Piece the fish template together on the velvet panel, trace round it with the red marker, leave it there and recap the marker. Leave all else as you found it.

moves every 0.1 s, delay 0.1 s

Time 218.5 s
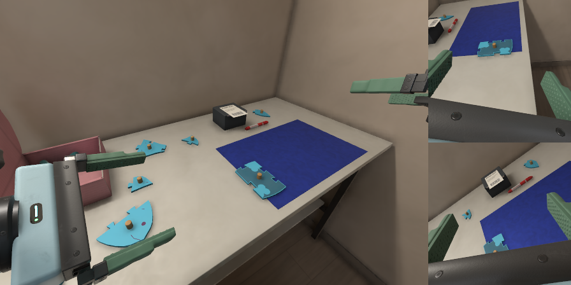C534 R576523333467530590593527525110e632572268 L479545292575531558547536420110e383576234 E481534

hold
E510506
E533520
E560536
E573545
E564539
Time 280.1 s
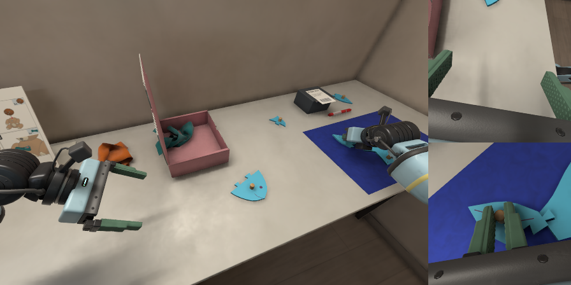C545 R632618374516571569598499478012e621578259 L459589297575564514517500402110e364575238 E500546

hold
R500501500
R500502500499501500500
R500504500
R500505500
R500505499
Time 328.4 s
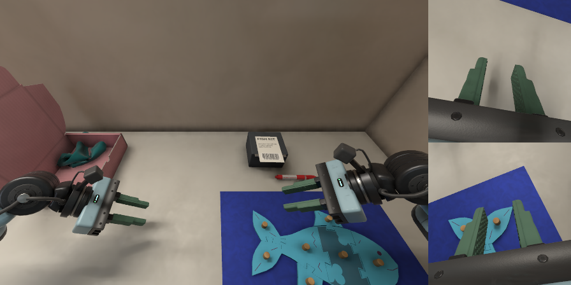C545 R542592298425565513517500598035e630582236 L456605296577563508510500401032e359565237 E500546

R523510518500497499500 L489493521500484500500
R526511520500497499500 L487492523500481500500
R526510521500498499505 L486492523500480500500
R526510521500498499500 L486493523500481500500
R526511521500497499500 L486492523500481500500
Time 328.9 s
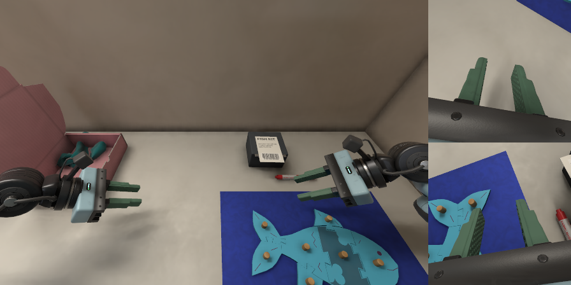C545 R555597308425566509512501599040e630581237 L449602308570564532542499409032e357560235 E500546

R526511521500497499500 L486492523500481501500
R526511521500498499504 L485492523500481501500
R526510521500498499500 L485492523500481500500
R526510521500497499503 L485492523500480500500
R526511521500497499500 L485492523500480500500
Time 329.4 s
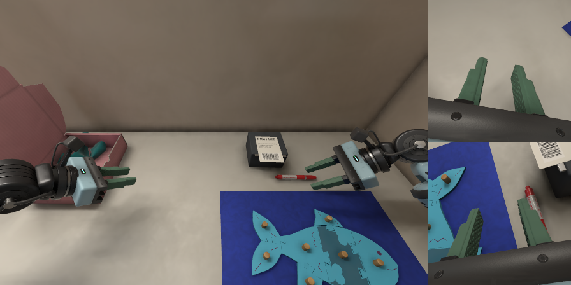C545 R569603319425566505507501600047e628581243 L441597321554564554571500430032e358560236 E500546

R526511521500498499500 L485492523500481500500
R526511521500498499500 L484492522500481501500
R525510519500498499503 L484493522500481501500
R518508514500498499500 L484492521500481500500
R512505510 L485492520500481500500e509511515
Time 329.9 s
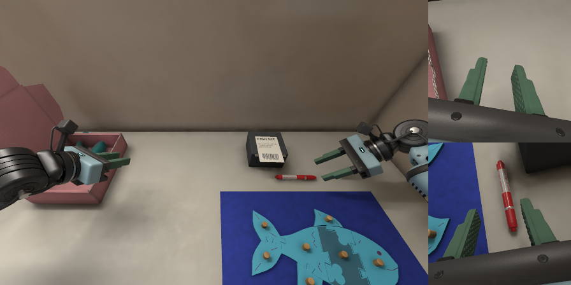C545 R582608329426567501502501600050e625580252 L433593333531565569591500459032e361567240 E500546

L489494515500486500500
R502500501500500500500 L493497510500491500500
R500500500 L496499504
hold
R500500500
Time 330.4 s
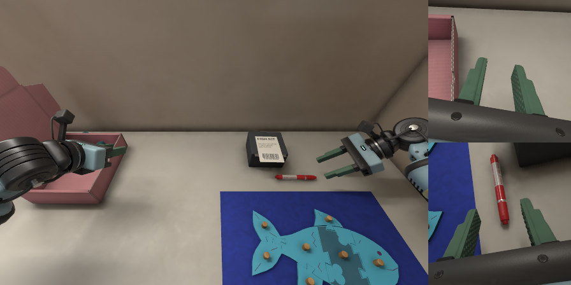C545 R584609330426567501502501600050e624580253 L429591337520565573596500473032e363569244 E500546

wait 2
L500500500500499500500
R498504500500500500494
R496510500
R493515500500500500488
R492518500
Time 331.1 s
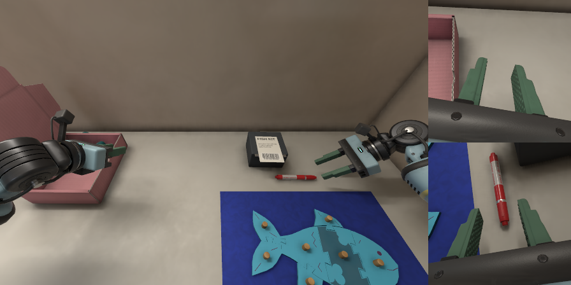C545 R582612330426567501502501600037e623581253 L429591337520565573596500474032e364569244 E500546

R492519500
R494518500
R496515500500500499500
R497511500
R498506500
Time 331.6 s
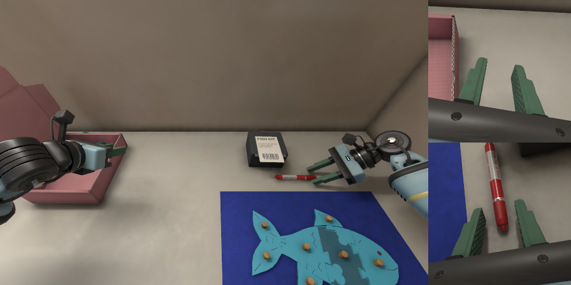C545 R579621330426568501502501600037e621584253 L429591337520565573596500474032e364569244 E500546

hold
hold
R500500500500500500463
hold
hold
hold
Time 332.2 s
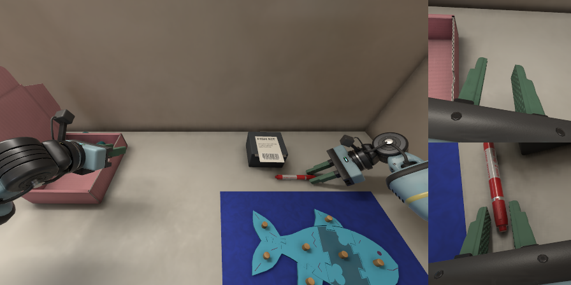C545 R579621330426568501502501600015e621585253 L429591337520565573596500474032e364569244 E500546

R500499500
R500495500
R500490499
R503486494
R508483487
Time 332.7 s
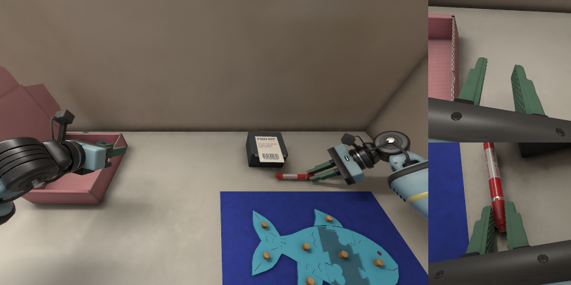C545 R579619330426568501502501600014e622583252 L429591337520565573596500474032e364569244 E500546

R514482477
R517482468499500501500
R517481463499501501500
R510479464500504501500e523483460
R489479477500509501500
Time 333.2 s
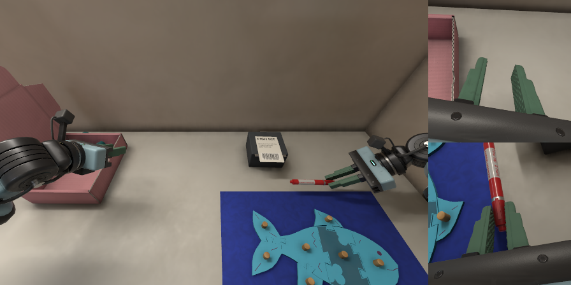C545 R586609315426568502504501600014e634576235 L429591337520565573596500474032e363569244 E500546

R468480491500513501500
R458482502500515501500
R455484507500516502500
R454484509501517502500
R454484510501517501500
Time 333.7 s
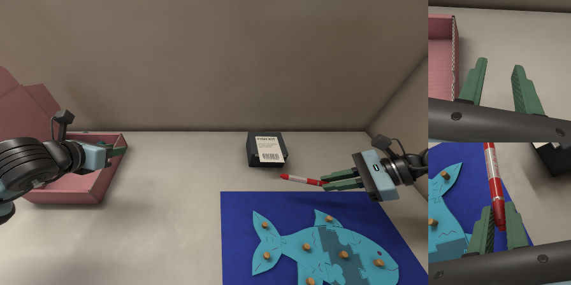C545 R568599313429567521529501596014e635575231 L429591337520565573596500474032e364569244 E500546

R455485509501516501500e488514516
R458485508501515502500
R468488506501512501500
R479493504500508501500
R490497503500504501500
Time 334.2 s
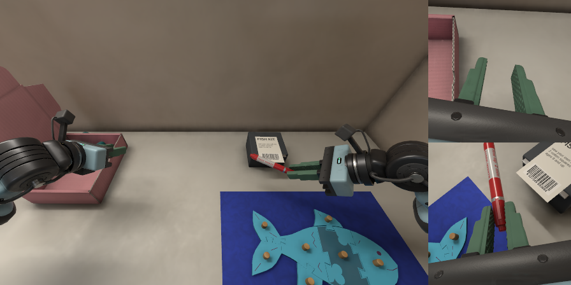C545 R547592317436565541554500584014e629582240 L429592337520565573596500474032e364569244 E500546

R497499501
hold
hold
hold
B499500499
B496500493
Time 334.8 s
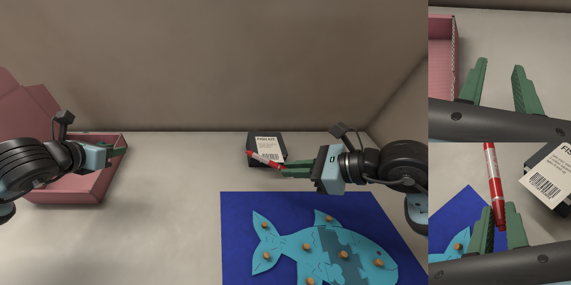C545 R546592318437565542555500583014e628582241 L429592337520565573596500474032e364569244 E500546

B489499483
B480498470
B472498457
B466498447
L500499499 B460498438
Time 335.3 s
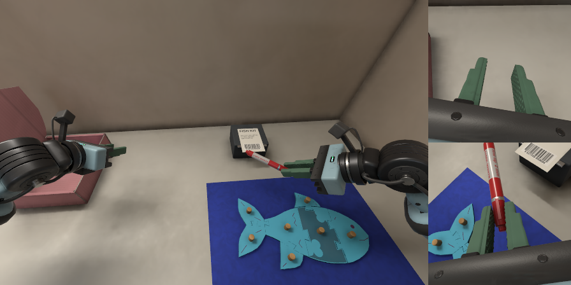C545 R546592318436565542555500583014e628582240 L429592337520565573596500474032e363569244 E500546

B455498431
B452499426
B451499424
B451499424
R499500501500500499500 B452499424
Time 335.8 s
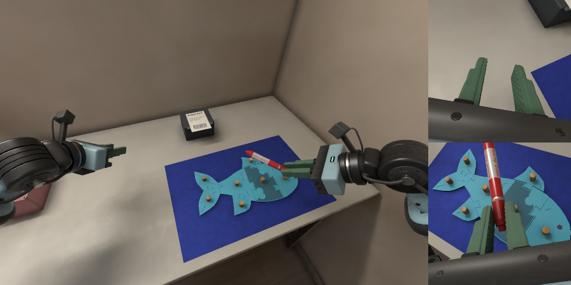C545 R546592318436565542555500583014e628582240 L429592337520565573596500474032e364570244 E500546

B454499428
B458498435
B463498442
B469498451
B476499463
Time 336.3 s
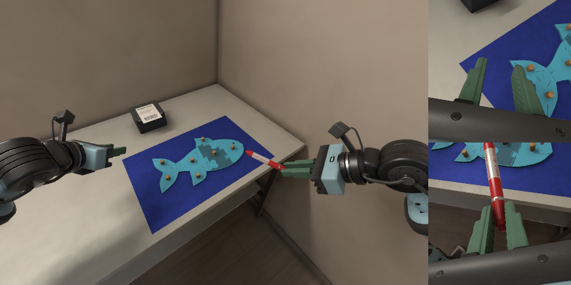C545 R546591318437565542555500584014e627582244 L429592337520565573596501474032e363570244 E500546

B484499476
B493499488
hold
hold
hold
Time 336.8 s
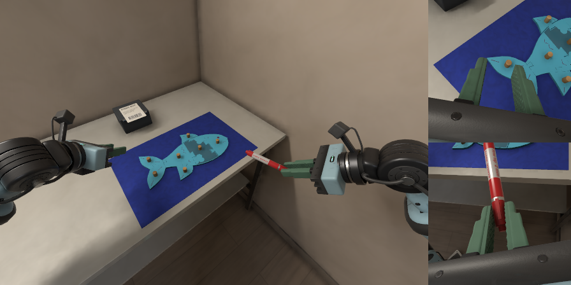C546 R546592318437566542555500583014e628582240 L429592337520565573596500474032e364569244 E500546

hold
hold
hold
R495499501501498502500 L505499499501503498500
R490498501501497505500 L510497498503506497503
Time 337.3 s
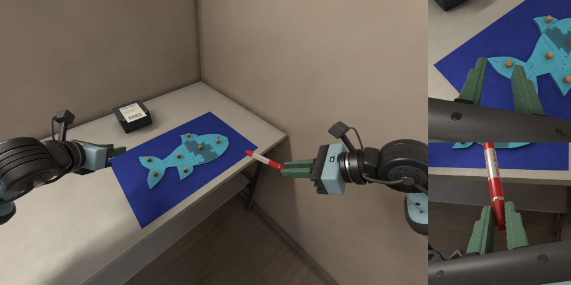C545 R545591318435564541553500585014e628583241 L431591337523564573596499471032e363569244 E500546

R483496501502495508500 L516495497504510495500
R478494501503493510500 L522493496505514493500
R476494501504492511500 L524492495506515491500
R476494502504492512500 L525492494507515491503
R475494501504491512500 L525492493507516491500
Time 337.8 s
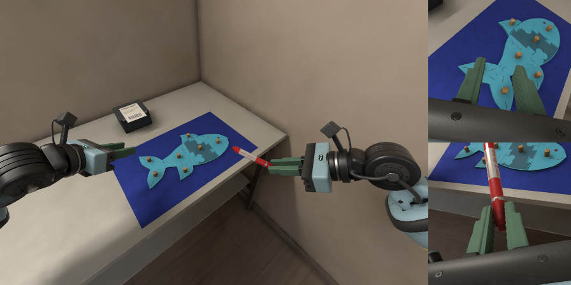C545 R533588319419547534541504591014e622590243 L443588334549551570585491448038e362569241 E500546

R475494501503491512500 L525491493506516491500
R476494501503492512500 L524491494506515491500
R476494501504492512500 L524492493506515492504
R476494501504492511500 L524492493506516492500
R476493501503492511500 L524491493506516491500
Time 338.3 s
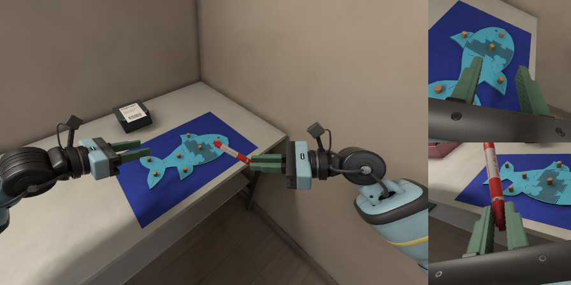C545 R521585319407528524527505596014e612598247 L455583331573536559566486427042e362568242 E500546

R477493501503492512500 L523491493507515491500e505506508
R477494500504492512500 L524492492507515492503
R477494500504492512500 L524491492507515492500
R477493500503491511500 L523491491506516491500
R478494500503491511500 L522491491506516491500
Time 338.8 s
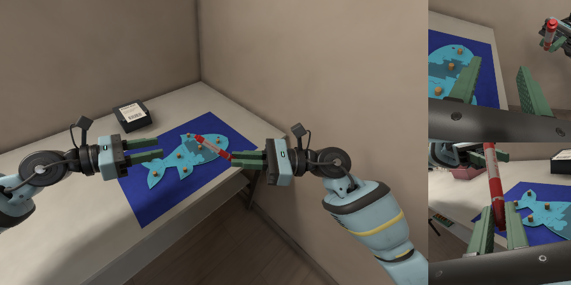C545 R507581319400504508508503600014e598605251 L468578326592514536538487408045e369578246 E500546

R480494501503493511500 L522491491507515491503
R484495501503495509500 L522491491507515492500
R490497500502496505500 L522491491507516492500
R496499500 L521491492506515492500
R499500500 L520492492506514492500
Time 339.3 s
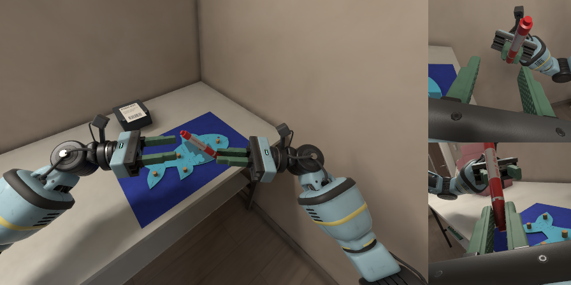C545 R501580319400493500500500600014e588608254 L479574322599498512512494401048e383591253 E500546

L515494493505511494500
L510496495503507496503
L504498498501503498500
R500500500500500501500
L500500500
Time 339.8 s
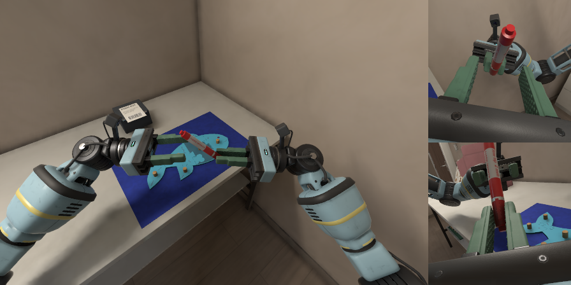C545 R501580319400493501501500600014e588608254 L484572320600490501500499400051e389595256 E500546

hold
hold
hold
L503500500500500500497
L508499500500501500491
L513499500501501500500
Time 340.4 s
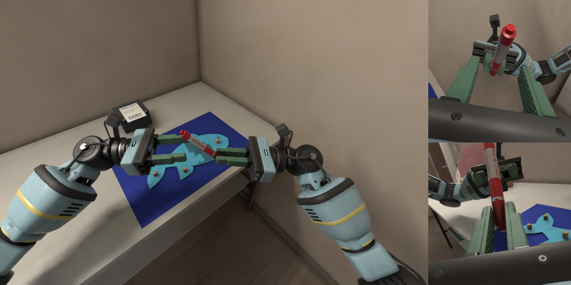C545 R501580319400492501501500600014e588608254 L485571320600491500500499400042e390595257 E500546

L517499501501500500495
L519499500
L518498500501501500500
L513498500
L508499501
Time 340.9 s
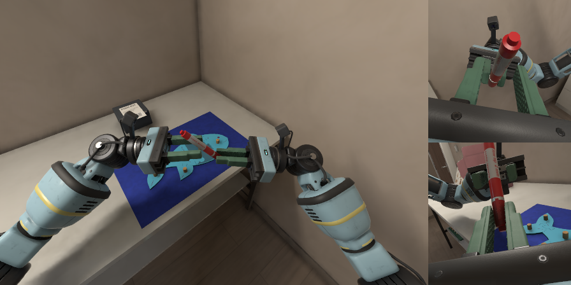C545 R501580319400492501501500600014e588608254 L494571320600490499499500400037e395596261 E500546

L504500500
L502500500500500500497
hold
L500500500500500500466
hold
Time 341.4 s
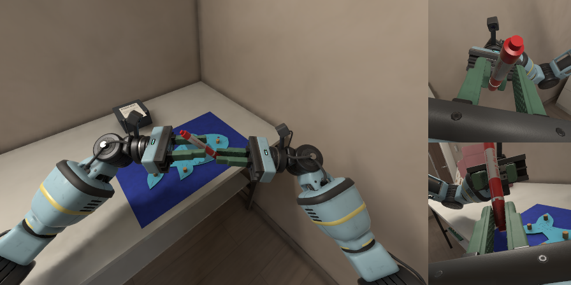C545 R501580319400492501501500600014e588608254 L495571320600491499499500400019e396596262 E500546

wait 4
R501501500 L498499500
R503503500 L497497500
R505505500 L495495500
R508508501 L493492501
R507507500 L494493500
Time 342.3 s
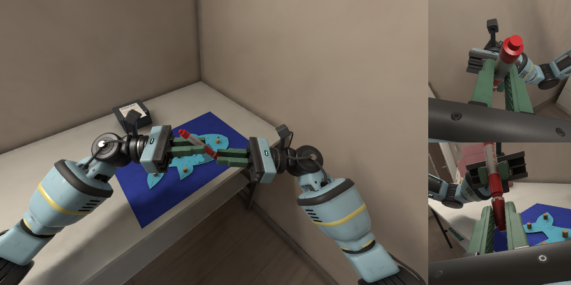C545 R502581319400492501501500600014e588608253 L494569320600491499499500400014e394595262 E500546

R506507500 L494493500
R504505500 L495495500
R503503500 L497497500
hold
hold
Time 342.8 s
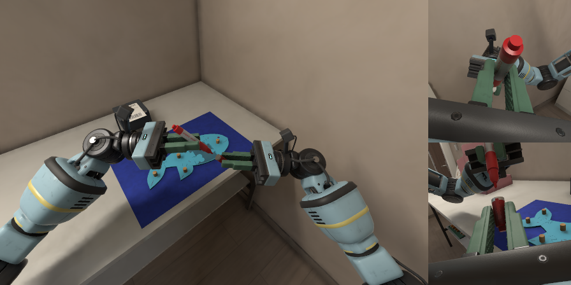C545 R504584319400492501501500600014e589609251 L492567320600491499499500400014e393594262 E500546

hold
R505502500 L495499500
R513504500500500499500 L490499501
R522506502499502498500 L483500502499499501500
R528506504498505497500 L480502505499497503500
R529506505496510495500 L486507508498494507500
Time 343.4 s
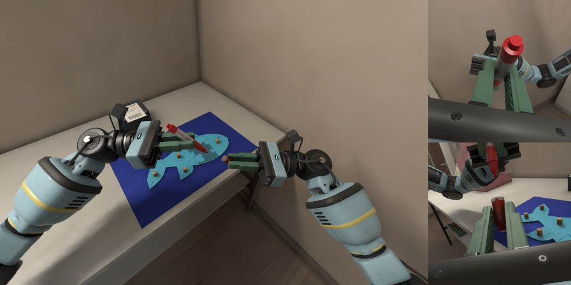C545 R511585320400494503503501600014e595608249 L486566321600492500500499400014e389593259 E500546

R528505507494514493500 L495513512497491509500
R526503508494515492500 L501516513496490510500
R524502509494515492500 L504517514496490511500
R522502509494515492500 L504517514496490511500
R522502509494515492500 L504517513496491511500
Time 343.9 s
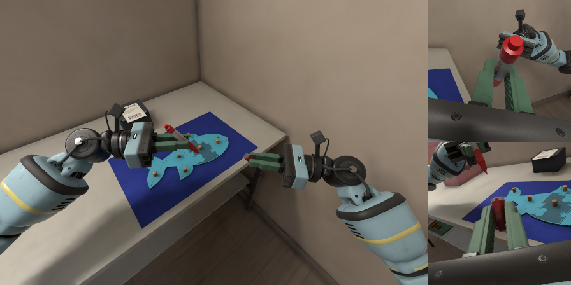C545 R526588324404509528529509595014e609603240 L485574328598510516517495402014e383586261 E500546

R523503508493516492500e522486489 L504517513496490511500
R523503508493516492500 L504517514497490511500
R523502508494515491500 L503516514497490511500e496482511
R524503508494515491500 L503517513496490511500e499483513
R524502507494516492500 L504517513496490510500e502488512
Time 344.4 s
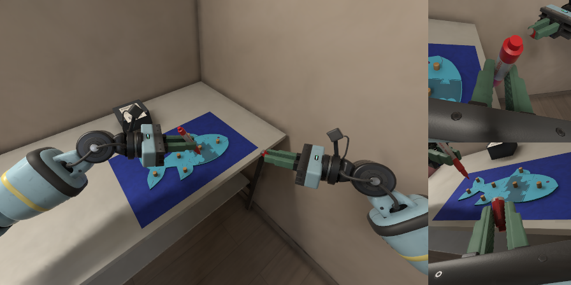C545 R540589329421530553559513580014e620595236 L487584336588533533537494407014e381577266 E500546

R524503507493516492500 L504517512496491510500
R524502507493515492500 L503516513496491511500
R525502507493515491500 L502517513496490511500
R525502507494516491500 L502518513497490511500
R525503507494516492500 L502520512497490511500
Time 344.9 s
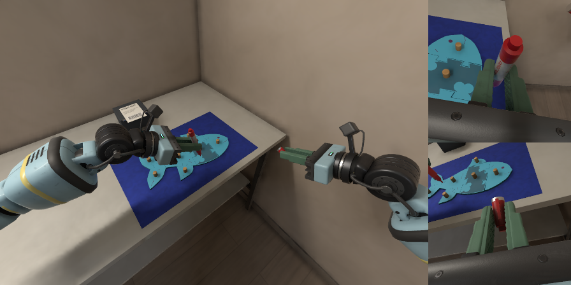C545 R552590332442547567579510560014e623591235 L489593341575550543552496414014e387576273 E500546

R525503506493515492500 L502520511497491509500
R525502505493515492500 L502520509497492507500
R525501505494515491500 L501521506498495505500
R523502505494515492500 L500520502
R518501504495511494500 L500516500
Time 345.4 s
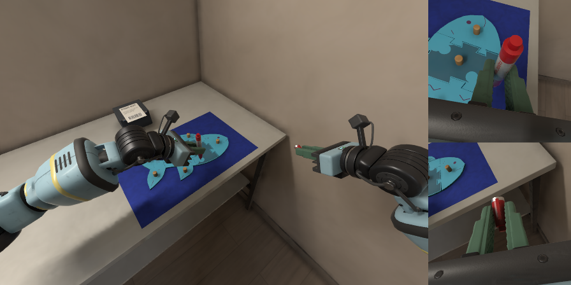C545 R565591335471562573594502535014e623590240 L490604346561561550562501422014e393580275 E500546

R512501502497507496500 L500511500
R506500501499504498500
hold
R500500500
hold
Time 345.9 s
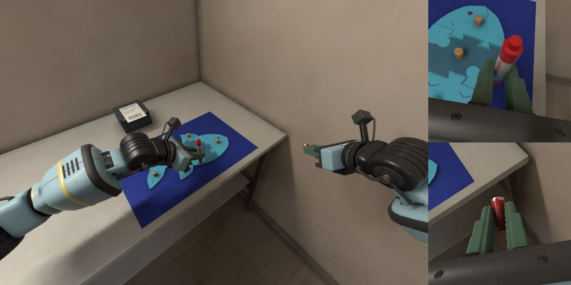C545 R570592336481566573597499525014e622590241 L490608346562561550562501422014e393581274 E500546

L500500500
L500501500
L500503500
L500505500
L500506500
L501506500
L501506499
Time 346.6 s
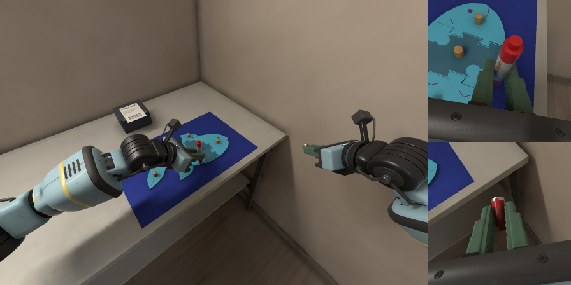C545 R570592336481566573597499525014e622590241 L490610346562561549562501422014e393582274 E500546

L500504500499499500500
L500503500e499497502
L501502500e500497503
L503502501
L507502502
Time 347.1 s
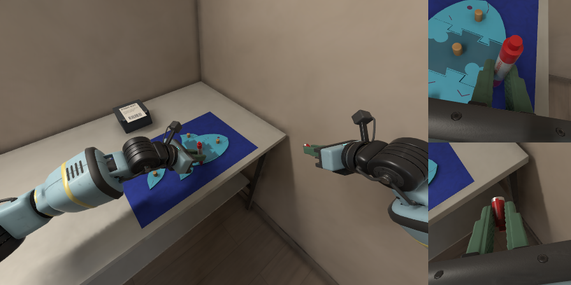C545 R570592336481566573597499525014e623590241 L490611346561561550563500422014e394582274 E500546

L510502503
L511502504
L513502505
L512502505
L510502505
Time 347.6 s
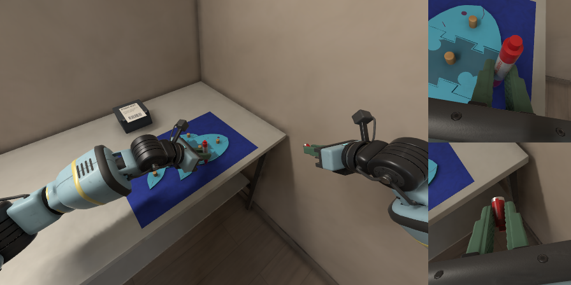C545 R570591336481566573597499525014e623590241 L496611348561562550563500422014e399583277 E500546

L509502505
L511502506
L511502506
L510502506
L510502507
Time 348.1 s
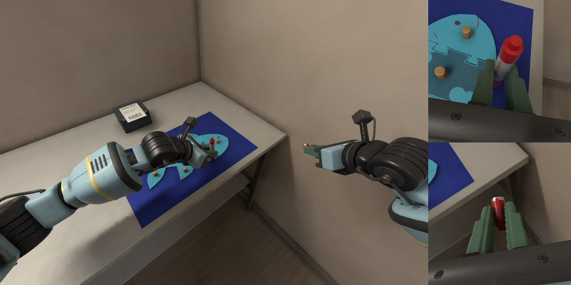C545 R570592336481566573597499525014e623590241 L501611351561562550563500422014e404583280 E500546

L511502508
L511502508
L509502507
L508502506
L507502505
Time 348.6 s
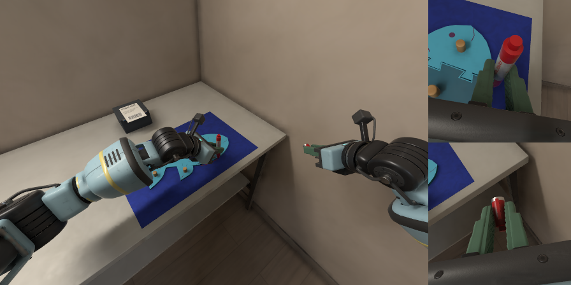C545 R570591336481566573597499525014e623590241 L506611355561562550563500422014e410583283 E500546

L507502506
L507502507
L508502508
L508502509
L508502510
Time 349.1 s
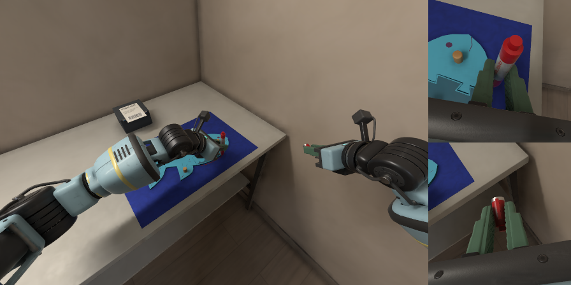C545 R570591336481566573597499525014e623590241 L510611358561562550563500422014e415582285 E500546

L508502511
L508502512
L508502512
L507502512
L506502511
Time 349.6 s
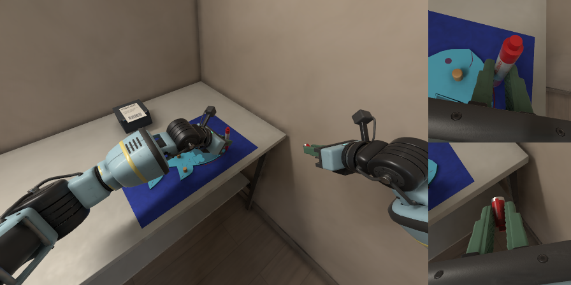C545 R570591336481566573597499525014e623590241 L514611364561562549563500422014e421580288 E500546

L505502511
L505502512
L503502511
L502502510
L502502510
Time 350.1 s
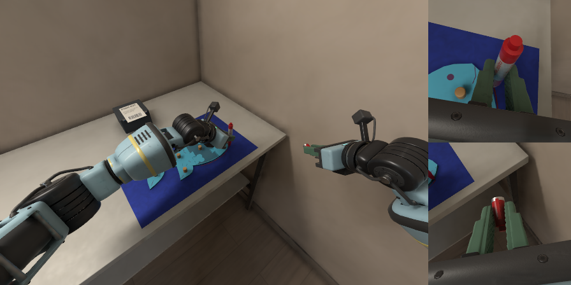C545 R570591336481565573597499525014e622590242 L516611369561562549563500422014e426578290 E500546

L501502511
L500502511500500501500
L499502511
L499502511
L498502512
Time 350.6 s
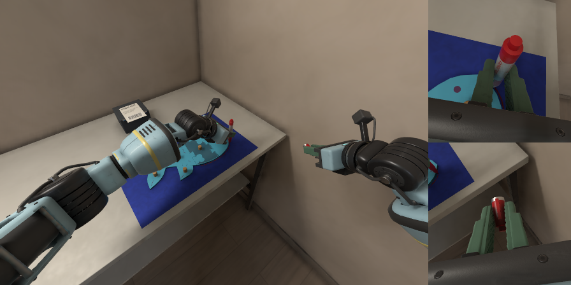C545 R570591336481565573597499525014e623590242 L517611375561562549563500422014e431576292 E500546

L498502513
L498502512
L499502509
L499502506
L498502504
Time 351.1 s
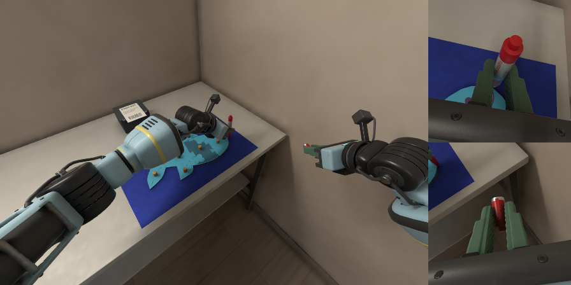C545 R570591336481565573597499525014e623590242 L517611380561562549563500422014e435573293 E500546

hold
hold
hold
L498502502
L496502503
L493502505
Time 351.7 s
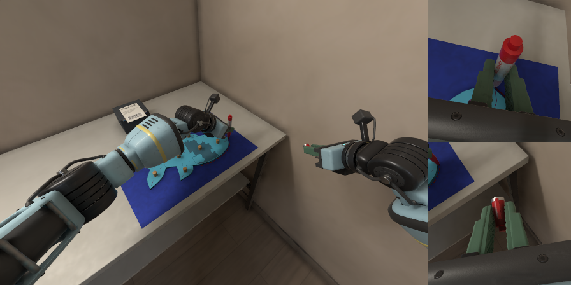C545 R570591336481565573597499525014e622590242 L516611381561562549563500422014e435573293 E500546

L490502506
L488502507
L488502508
L489502507
L490502506
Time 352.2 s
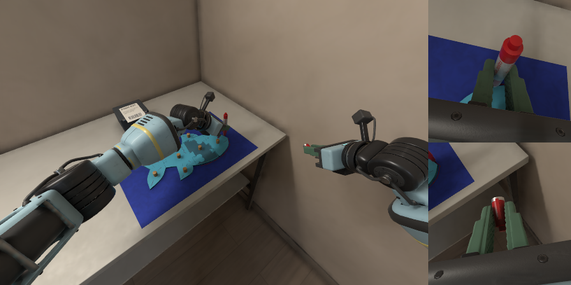C545 R570591336481565573597499525014e623590241 L512611384561562549562500422014e434572293 E500546

L489502506
L489502505
L489502504
L490502503
L489502502
